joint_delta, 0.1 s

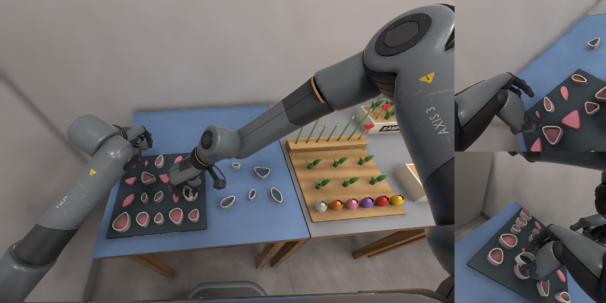R joints 101 32 -125 101 -14 9 103, 407 110 68, -1 0 -100, -4 100 0, 11, tips 16 26 124, 25 64 125, 6 44 66, -13 42 58. L joints 4 41 -17 127 21 -80 36, 521 247 116, 1 0 -100, -100 1 -1, 31, tips 16 -13 124, 26 -79 125, 6 -44 75, -13 -40 67. Torso joints 670. Base. Head -2 52. Camera 125 -3 618, 61 -2 -79, -3 -100 0

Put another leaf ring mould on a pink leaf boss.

R524455483497548423569489t502507499i499493498m500500500r500499501 L500500500500500500500501t500500500i500500500m500500500r500500500 E499500
